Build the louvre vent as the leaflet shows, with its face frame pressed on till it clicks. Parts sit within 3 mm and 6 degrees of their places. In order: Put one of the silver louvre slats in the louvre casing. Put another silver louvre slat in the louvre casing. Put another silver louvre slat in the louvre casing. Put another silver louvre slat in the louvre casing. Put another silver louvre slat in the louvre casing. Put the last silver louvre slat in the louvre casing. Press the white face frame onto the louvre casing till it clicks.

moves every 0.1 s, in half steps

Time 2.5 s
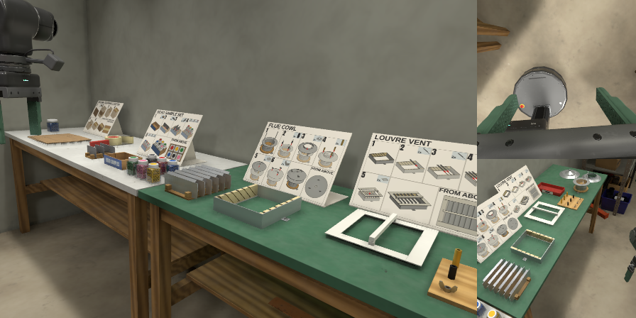C513 R386532408500600500505500400110e308444447

R498498501
B502499501
B506496505
B511493509
B517489514
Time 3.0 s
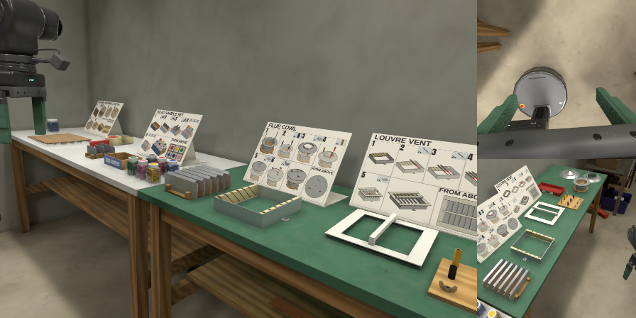C513 R390532408500600500507500400110e310444446

B523486518
B529483523
B534480527
B539476532
B543474535
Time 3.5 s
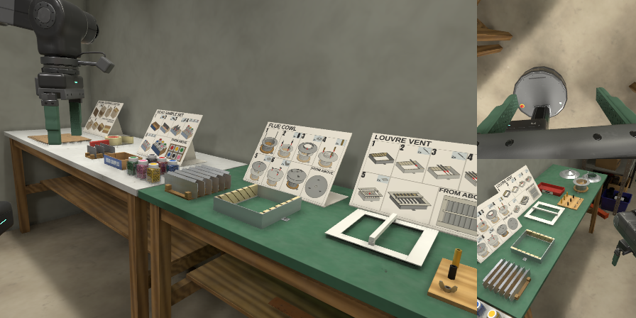C513 R412532411500600500517500401110e327444441

B548472538
B552470541
B555468544
B557466547
B560465548
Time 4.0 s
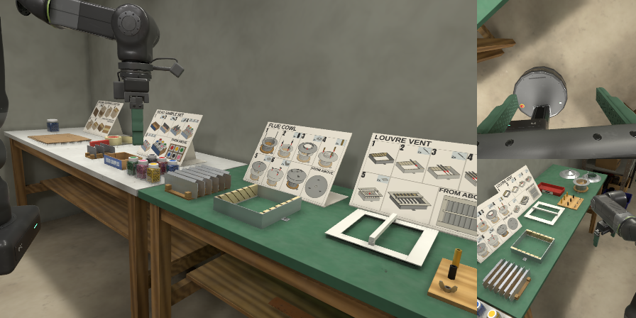C513 R443532419500600500531500405110e357444437

B562464550
B564464551
B565463551
R499500502 B565463551
B564463551
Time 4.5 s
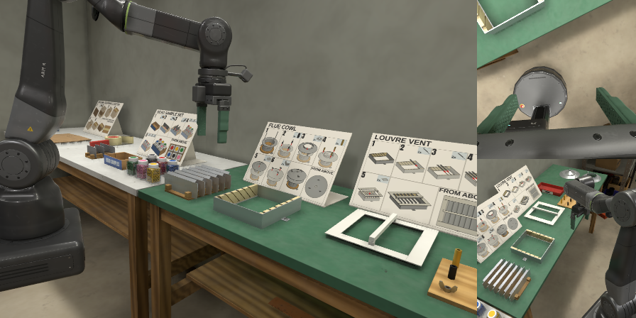C513 R483532436500600500548500412110e395444438

B563464551
B561464549
B559465547
B557467545
B554469543
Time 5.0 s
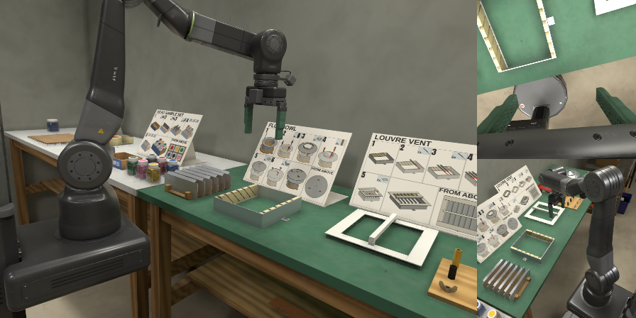C513 R519532462500600500564500423110e429444445

B551471541
B546473538
B542475534
B537477529
B532480525
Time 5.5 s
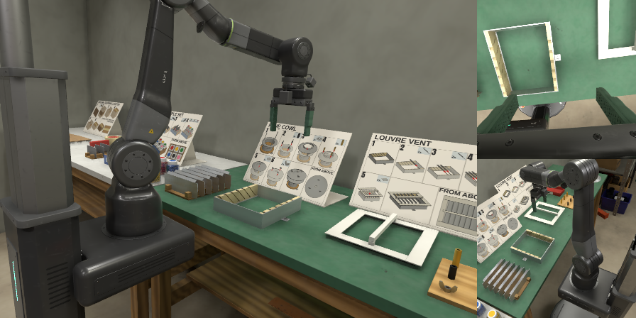C513 R540532482500600500573500432110e454444455

B526484522
B521488518
B516491513
B510494507
hold
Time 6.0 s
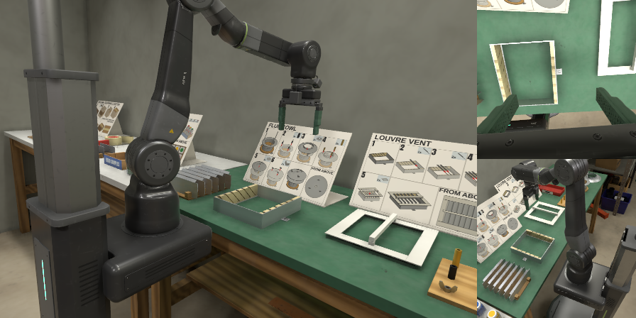C513 R547532491500600500577500436110e464444460

hold
hold
hold
hold
R490504509501494502460
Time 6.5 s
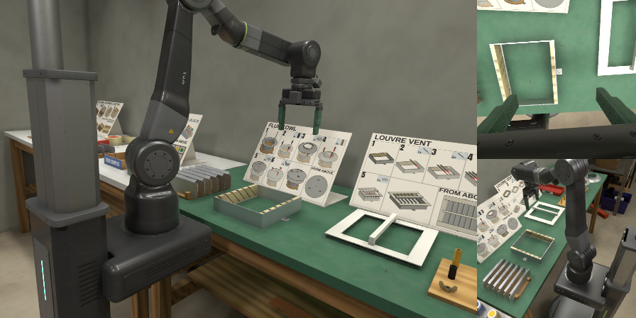C513 R547532491500600500577500436110e464444460

R481512520500488506460
R470520534499482511460
R465528543498476515460
R458532551499472517460
R453534555499470519460
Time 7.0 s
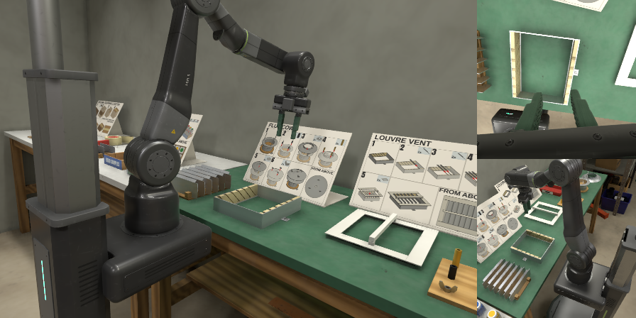C513 R538539502488599498588509453028e467446465

R452536557499468519475
R452536557499468519500
R452536557499468519500
R451534555499468519500
R453534555499468519500
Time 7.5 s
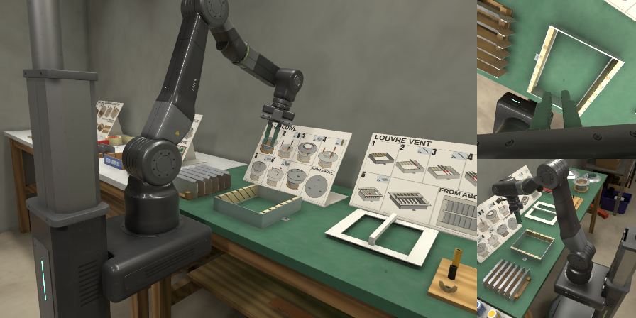C513 R526549517473596490595525480014e473450476

R453536555500468521500
R454536557500468521500
R453534555499468519500
R453534555499468519500
R453534553499468519500
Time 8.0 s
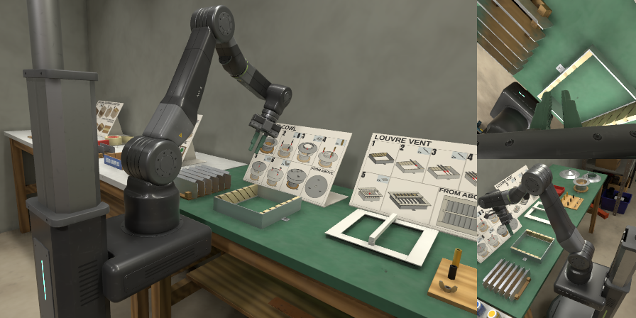C513 R514559533460589479590542508014e477457491

R453534555499468519500
R455534554499468519500
R455536554499468519500
R455536552499468519500
R455534552500468521500
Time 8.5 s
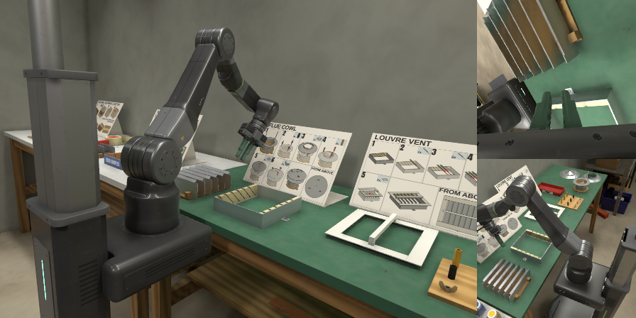C513 R502568548454581464575557533014e478468508

R457534554500468521500
R457534554499468519500
R458534551499470517500
R463528544499474517500
R471522535500478515500
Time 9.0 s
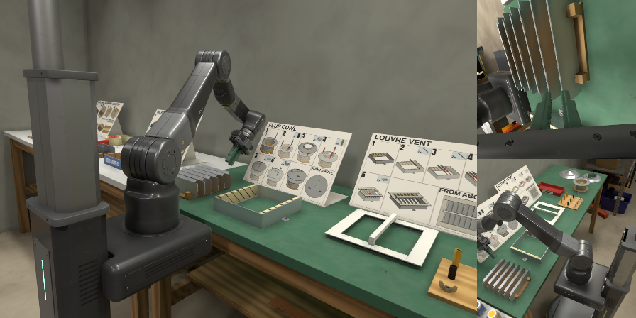C513 R492576560453573451555568549014e476482525

R480516524501484510500
R487510514500490506500
R495504505
hold
R499498498
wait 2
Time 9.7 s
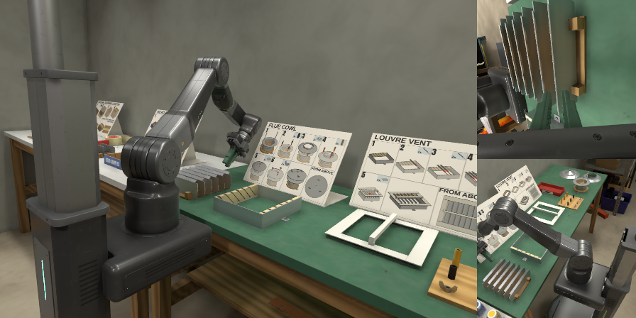C513 R489579565453571447547571553014e475487530

hold
R501498496
R501496496
hold
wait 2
R481510499
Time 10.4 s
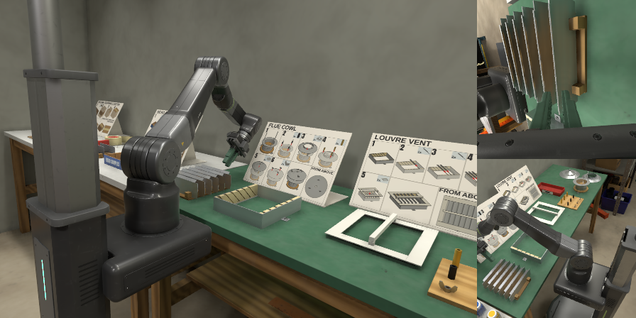C513 R489579564453571447547571553014e475487529

R463520500
R456526498
R465524493502500499500
R479518491
R490510493
